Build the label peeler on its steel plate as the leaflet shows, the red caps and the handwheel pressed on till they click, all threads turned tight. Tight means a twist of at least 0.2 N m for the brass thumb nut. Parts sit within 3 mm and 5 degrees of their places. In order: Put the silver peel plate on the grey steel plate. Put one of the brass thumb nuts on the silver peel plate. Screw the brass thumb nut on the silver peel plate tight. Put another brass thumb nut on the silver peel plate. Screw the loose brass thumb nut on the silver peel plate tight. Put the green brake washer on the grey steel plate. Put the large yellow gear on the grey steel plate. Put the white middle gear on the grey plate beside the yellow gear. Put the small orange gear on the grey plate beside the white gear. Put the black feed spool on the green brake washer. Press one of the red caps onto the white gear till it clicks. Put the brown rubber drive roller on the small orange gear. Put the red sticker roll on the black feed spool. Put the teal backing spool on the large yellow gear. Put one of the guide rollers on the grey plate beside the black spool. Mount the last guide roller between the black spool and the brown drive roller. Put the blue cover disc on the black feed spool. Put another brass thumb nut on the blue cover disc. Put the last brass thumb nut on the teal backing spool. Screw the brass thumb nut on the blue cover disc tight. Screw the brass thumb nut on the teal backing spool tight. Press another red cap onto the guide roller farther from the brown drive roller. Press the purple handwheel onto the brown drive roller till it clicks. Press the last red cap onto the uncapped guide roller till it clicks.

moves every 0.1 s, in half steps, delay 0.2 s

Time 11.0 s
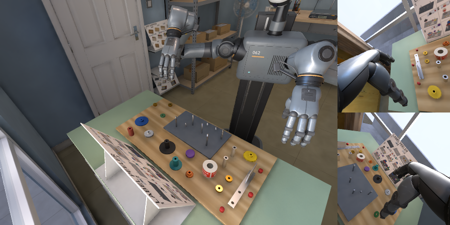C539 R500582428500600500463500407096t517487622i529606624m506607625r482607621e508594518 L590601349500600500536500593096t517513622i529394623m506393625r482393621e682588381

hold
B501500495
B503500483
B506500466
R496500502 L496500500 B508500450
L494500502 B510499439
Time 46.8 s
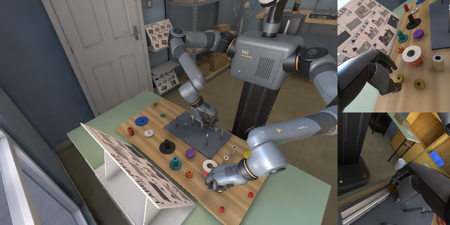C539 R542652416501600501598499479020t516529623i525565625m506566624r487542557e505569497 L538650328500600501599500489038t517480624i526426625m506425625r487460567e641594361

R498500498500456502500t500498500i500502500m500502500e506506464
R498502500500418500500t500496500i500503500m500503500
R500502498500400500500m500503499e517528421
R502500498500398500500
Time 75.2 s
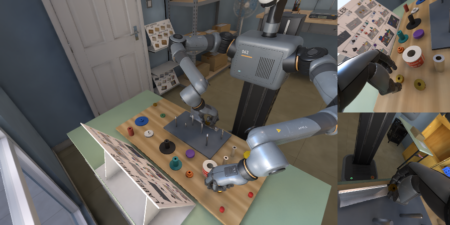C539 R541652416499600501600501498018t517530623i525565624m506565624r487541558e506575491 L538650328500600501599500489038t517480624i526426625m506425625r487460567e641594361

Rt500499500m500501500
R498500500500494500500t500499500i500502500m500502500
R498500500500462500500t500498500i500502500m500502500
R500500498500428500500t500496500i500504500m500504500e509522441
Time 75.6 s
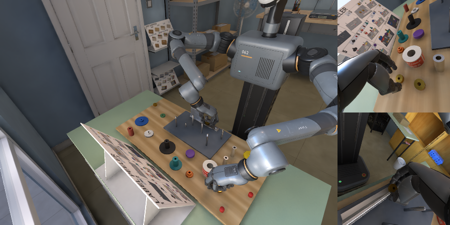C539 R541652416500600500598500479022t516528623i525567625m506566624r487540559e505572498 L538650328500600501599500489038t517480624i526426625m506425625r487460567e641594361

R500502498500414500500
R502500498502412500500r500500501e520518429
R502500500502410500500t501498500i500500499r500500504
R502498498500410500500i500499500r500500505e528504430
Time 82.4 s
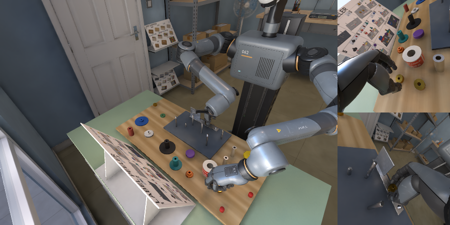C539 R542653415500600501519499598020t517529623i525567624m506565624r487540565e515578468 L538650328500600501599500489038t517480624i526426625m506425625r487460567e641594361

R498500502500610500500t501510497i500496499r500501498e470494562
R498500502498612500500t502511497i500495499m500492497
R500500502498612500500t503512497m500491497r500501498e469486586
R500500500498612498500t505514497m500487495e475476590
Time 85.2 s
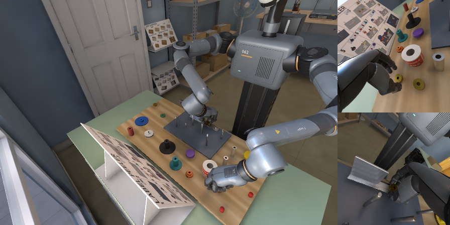C539 R541653416508600505585491551018t515531623i525565625m506567623r487540562e509581479 L538653328500600501599500489038t517480624i526426625m506425625r487460567e641594361

R504498500498540500500t508537481i498478491m500485493 L504514498t501490498i500505499m500505498r500500499
R506498498500540500500r500501497 Lt501500500i500501500m500502500r500499500
R506498496500540498500i498480492m500484493e492488531 Lt501491498i500506499m500506498r500500499
R506498496498540498500 Lt502477492i499515496m500514495r500500498
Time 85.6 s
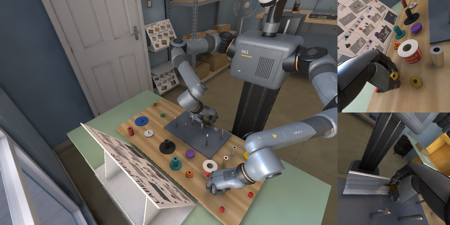C539 R541653416508600502596492525016t515532623i525563624m506568623r487540559e507579486 L538657328500600500599500489021t517472623i525433625m506434624r487460566e641597361

R506498494498540500500 Lt504463483i498521492m500519491r500500497
R506498492498538500500t512537482m500483493r500502499 Li498519493m500517492r500500497
R504498492498526498500 L502502498t503470488i499516495m500515494r500500497
Lt502476491i499514496m500513495r500500497
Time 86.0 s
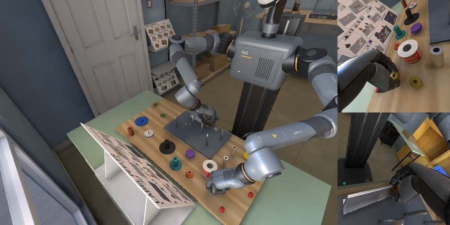C539 R541653417509600500600491497016t510532622i525562624m506568623r487541557e505577494 L538657328500600500599500489017t517470623i525436624m506437624r487460564e641597361

Rt516538481 Lt502477492i499514496m500512495r500500497
R502498492500502500500 Lt502480493i499512496m500511495r500500497
R502498494 L500500498t502483495i499510497m500510497
Lt501485496i499509497m500509497r500499497
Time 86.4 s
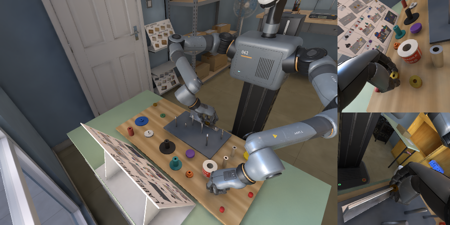C539 R541653417509600499599491490016t510532622i525562624m506567623r486543556e504577497 L538657328500600500599500489017t517470623i525435625m506436624r487460560e641597361

Rt517538481 L498502498t501486496m500508497
Lt501486496i499508498m500507497
Lr500499499
Lt502484495r500498499
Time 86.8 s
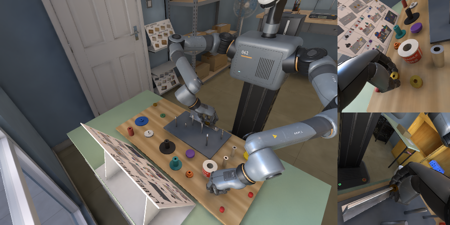C539 R541653417509600499599491491016t511532622i525563624m506566623r486543556e504577497 L538657328500600500599500489018t516471623i525436624m506437625r487459557e641597361

Rt518539480
hold
Rt510521493i499490497m500492497
R502498496500506500500t499500500i500499500m500500501 Lt502483495i499509497m500508497
Rt499499500i500501500m500501500 Lt502482495
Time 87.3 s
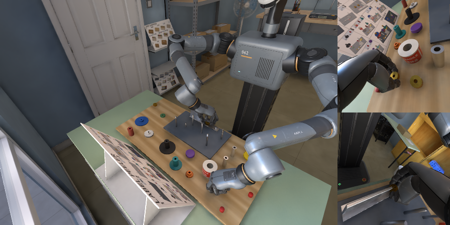C539 R541653416509600499599491491017t512532623i525563624m506566623r486543556e504577497 L538657328500600500599500489018t517471623i525436625m506437625r486457556e640597361

Rt499499500i500501500m500502500
Rt500499499i500502499m500502499 Lt502482494
Rt501499500i500502500m500503500
R502500498502500504500t503493500i501506500m500505501r500498504
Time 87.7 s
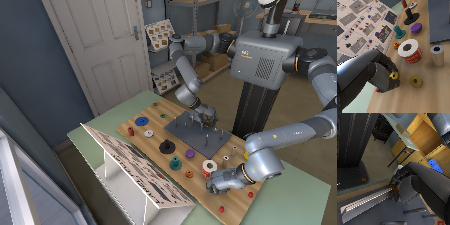C539 R541652416509600499599491489021t511529623i525565625m506567623r486543556e504576497 L538657328500600500599500489018t517471623i525436625m506437625r486457556e640598361

R504498498503500514500t505493500i501506500r500497506
R504498498501478516500t504495501m500502501r500498507 Lt502481494i499510497m500509496
R502498498500438508500t503499500i500501500m500499500r500499506e511504447
R500500498500412502500t502505500i500496500m500496500r500500505
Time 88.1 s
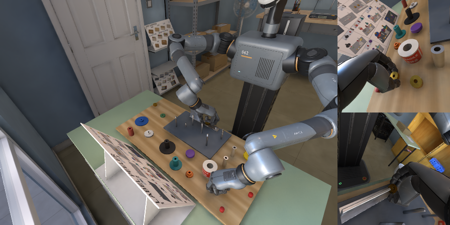C539 R542652416504600500599496488031t513524623i526570624m506572624r487541559e505575497 L538657328500600500599500489018t517471623i525436624m506437625r486457556e640597361

R500502498500402500500t501506500e523514422 Lt502480494
R500502498504422496500t501504500i500496500m500496500
R498500496509462487500t500503500i500496500m500496500
R496502498509490487500t500503500i500496500m500496500
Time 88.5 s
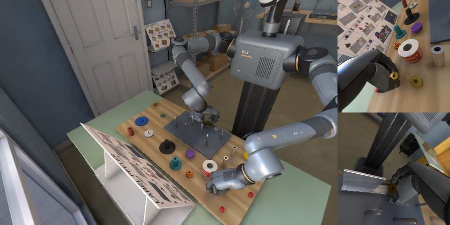C539 R542652416501600499590499544028t517525623i526569624m506569624r487540566e508577483 L538657328500600500599500489018t517471623i525436624m506437624r486457556e640597361

Ri500501500m500496500
Rt500503500m500496500
Rt501505499i500496499m500498499
Rt502520493i499488497m500491496r500500498
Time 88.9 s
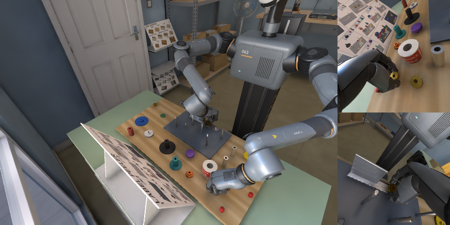C539 R541652415508600505581491558022t517528623i525567625m506565624r487540567e510580477 L538657328500600500599500489018t517471623i525436625m506437624r486457556e640597361

Rt503523492i499486497m500490496r500500497
R500500500500508500500t503525490i499487496m500489495
R500500500500522500500t503526490i499486496m500488495r500500497
R500500500500532498500t504528489i499484495m500486494r500500497e490494527
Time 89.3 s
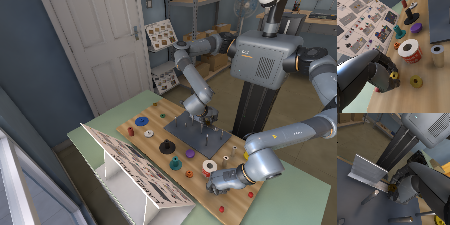C539 R541652415507600505581491558018t517530623i525566624m506564624r487540565e510580477 L538657328500600500599500489018t517471623i525436625m506437624r486457556e640597361

R500498500500534498500t505530488i499483495m500485494
R500500500500534500500t507533485i499482494m500483492r500500497
R500500500500536500500t509537482i498481493m500481491
R500500498500528500500t510538482i498480493m500480491r500500497
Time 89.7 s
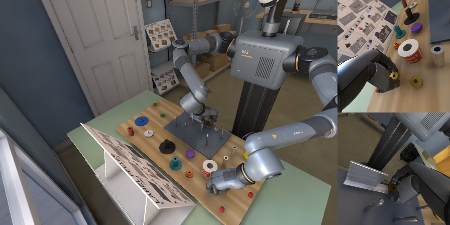C539 R541652416509600503591491541017t514531623i525564624m506564624r487540561e508579482 L538657328500600500599500489018t517471623i525436625m506437624r486457556e640597361

R500500498500514500500r500501497
hold
hold
R500500498500512500500t512538481m500480490r500501499e498490508
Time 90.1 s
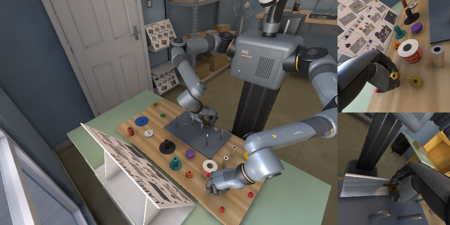C539 R541652416509600502597491524017t512531623i525564625m506564624r487541558e506579487 L538657328500600500599500489018t517471623i525436625m506437624r486457556e640597361

R500500498500522500500
R500500500498526500500 Lt501481494m500509497
R500500500498526500500
R500500498500516500500
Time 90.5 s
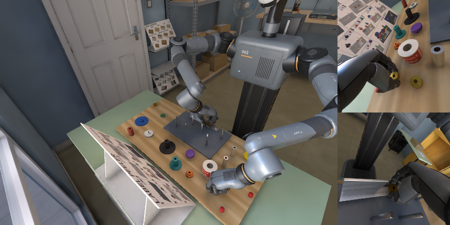C539 R541652416509600502598491516017t513531623i525564625m506564624r487542557e506578489 L538657328500600500599500489018t517471623i525436625m506437624r486457556e640597361

R500500498t513538481i498481492r500501500
Lt502482495
hold
R500500500500502500500
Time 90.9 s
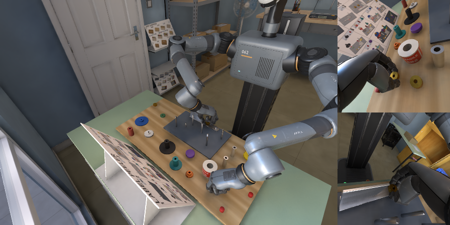C539 R541652416509600500599491505017t512531622i525564625m506564624r486542556e505577492 L538657328500600500599500489018t516470623i525436625m506436625r486457556e640597361

Rt513538481i498479492m500482491
Rt507520493i499489496m500491496
R500500504500502500500t499500500i500499500m500501500 Lt502483495i499509497m500508497
R500500504500504500500t499499500i500501500m500502500 Lt502484495
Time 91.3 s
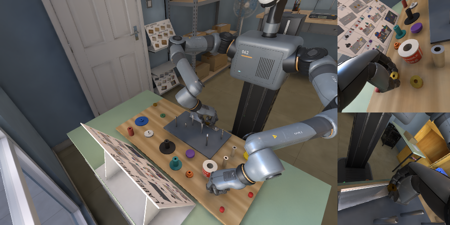C539 R541652415509600500599491504016t515531623i525565625m506562623r486543556e505577492 L538657327500600500599500489018t516471623i525436625m506436625r486457556e640597361

Rt499499500i500501500m500502500
Rt500499500i500502500m500502500
Rt501498500i500502500m500503500 Lt502483494i499510497
R500500500500500504500t502493500i501506500m500507500r500498504 Lt502482494m500509496
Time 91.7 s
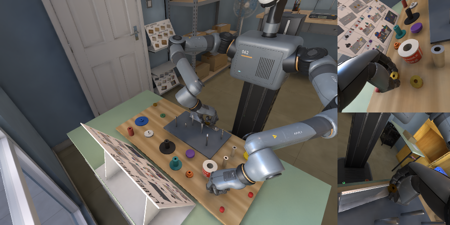C539 R541652415509600500600491503021t513528623i525567625m506565624r486543556e505577493 L538657327500600500599500489018t516471623i525436624m506436625r486457556e640597361

R504498498501500514500t504493500i500504500m500508500r500497506
R504496498499478516500t503496501i500501500m500505501r500497507 Lt502480494i499511497m500510496
R504498500498438508500i500499500m500500501r500499506e515498447 Lt502479493
R500500498500412502500t501506501i499494500m500496501r500500505
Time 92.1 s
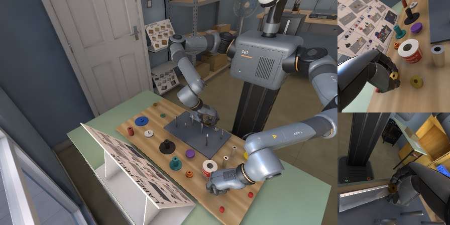C539 R541652415503600500600497504033t515522623i526572625m506572624r487541561e505576493 L538657328500600500599500489018t516471623i525436624m506437624r486457556e640597361

R500500496500404500500t501506500m500495500
R500502498504424496500t500506500i499494500m500494500e525512440
R498502498509464489500t500505500i500499500m500494500 Lt502480494
R496502498511492489500t500505500m500494500 Lt502482495m500509497
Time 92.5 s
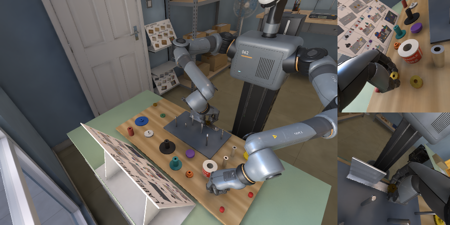C539 R542652415502600500579499562025t517527624i525567625m506569625r487540567e509577480 L538657328500600500599500489018t516471623i525436625m506437624r486457556e640597361

Rt500500499m500494500
Rt502515495i499489497m500493496r500500499 Lt502483495i499509497m500508497
R498500500500500500500t504530488i498482494m500486493r500500497
R498500500t506541480i498477491m500481489 Lt502484495
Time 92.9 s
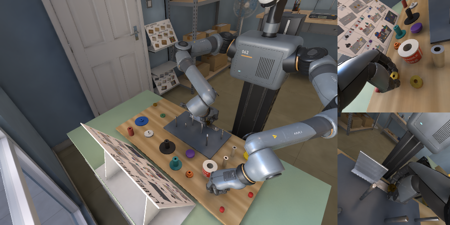C539 R542652415507600506573491568021t517528624i525567625m506564626r487540567e512580474 L538657328500600500599500489018t516471623i525436625m506437625r486457556e640597361

Rt505534485i498481493m500484492r500500497
R500500500500508500500t504528489i499484495m500487494r500500497
R498500500500522500500r500500497 Lt502482495
R498500502500532500500r500500497
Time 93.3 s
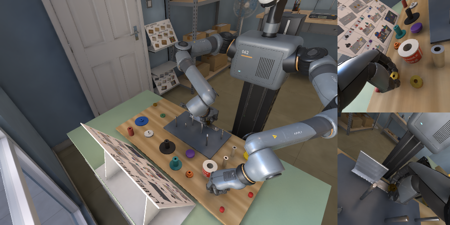C539 R541652415507600506573491568017t516531623i525565625m506564624r487540563e512580474 L538657327500600500599500489018t517471623i525436624m506437625r486457556e640597361

R500500502500534500500t506531487i498481494m500484493r500500497 Lt502481494i499510497m500509497
R500500500500534500500t508535484i498479492m500482491e490490527
R500500500500536500500t510538481i498478491m500481490r500501497 Lt502482495m500508497
R500498500500528500500t511538481
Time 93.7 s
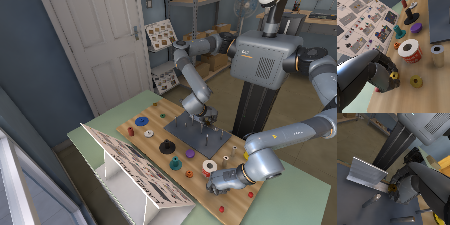C539 R541652415508600504586491550017t513531623i525565625m506564624r487540560e509580479 L538657327500600500599500489018t517471623i525436624m506437625r486457556e640597361

R500498500500514498500t513538482
Rt514538481i498479492r500501499
Lt502483495i499509497
hold
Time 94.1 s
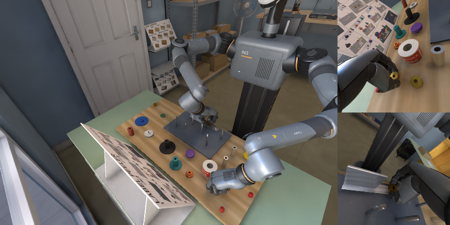C539 R541652415509600503593491536016t510532622i525564624m506563624r487541557e508578483 L538657327500600500599500489018t517471623i525436624m506437625r486457556e640597361

hold
Rt515538481r500501500
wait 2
Rt508521493i499488496m500490496 L500476500e504480498
R500498500500504500500t499500500i500499500m500500501r500499500 L502452502e506470494
Rt499499500i500501500m500501500 L502440508e510474493
Rt500499500i500501500m500502500 L503446520500504500500
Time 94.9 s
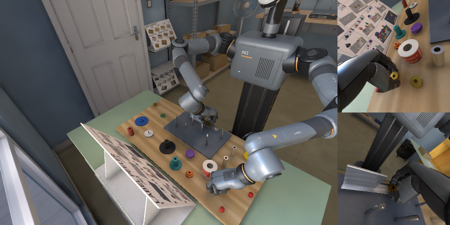C539 R541652415509600503593490536016t512531623i525565625m506563624r486543557e508578483 L538656328500600500599500489018t517471623i525436624m506437625r486457556e641596361

Rt501499499i500502499m500502499 L504458530500514500500
Rt501498500i500502500m500502500 L506470542500526500500
Rt503493500i501506500m500506500r500499504 L509478556500534500500
R500494502t504493501i501506500r500499505 L512480565502536500500
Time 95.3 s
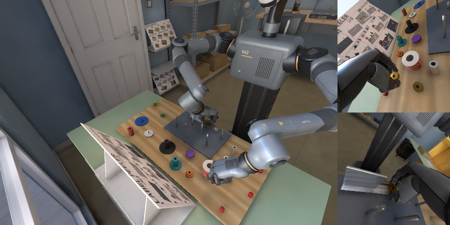C539 R541652415509600503593491534021t511529623i525567625m506566624r487542557e508578484 L539645331500600500599500484018t517471623i525436624m506437625r486457556e643591360

R500472502t504496501i500504500m500503500r500499505 L512482569502536500500
R500446500500498500500t503499501i500499500r500499506 L512482571500538500500
R496424502 L512482573500538498500e504494500
R490418505t501497500i500501500m500503500r500500504 L512482571502536498500e500492500
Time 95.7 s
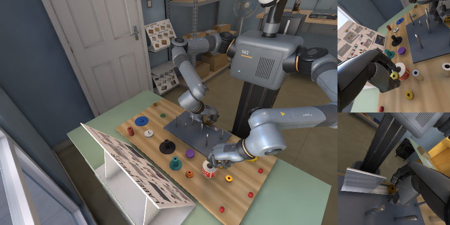C539 R541650415509600503593490534033t515523623i526573625m506571624r487541561e507577484 L541640345500600500591500459018t517471623i525436624m506437625r486457556e646591360

R483438509500508500500t501493500i501506500m500507500 L512482571502536500500e498496500
R475466512500518502500 L512484571502538500500e496498500
R461482518502526502500 L510484572500538498500e490496501
R447488523502534502500 L510482572500536498500e488494501
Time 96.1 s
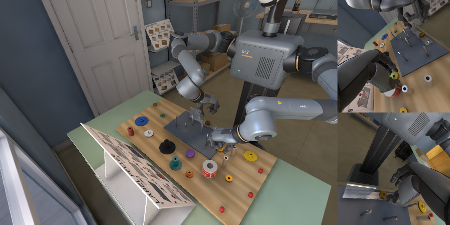C539 R539634416509600502594491533037t516520624i526574625m506573624r487540566e507570488 L544636360500600500577500436018t517471623i525436624m506437625r486457556e646590359

R440494528500538504500 L510480572502536500500
R440496528500538504500 L512482571502536500500
R440496528500538504500e497490554 L512482571500536500500
R438496528500538504500e501486554 L512484571500536500500
